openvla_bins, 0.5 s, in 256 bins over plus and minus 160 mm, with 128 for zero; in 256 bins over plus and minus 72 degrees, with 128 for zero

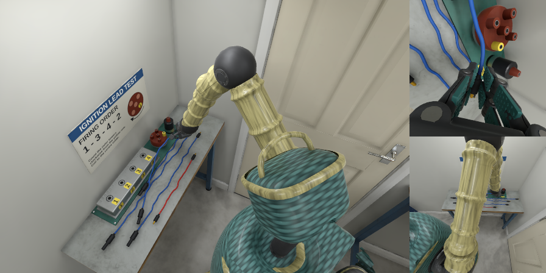R -140 -15 1327, -31 17 94, -30 -95 7, 14. Base. Camera 1129, 3 -65 -76

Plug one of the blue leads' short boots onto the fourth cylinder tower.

102 123 107 143 118 181 0 128 128 128
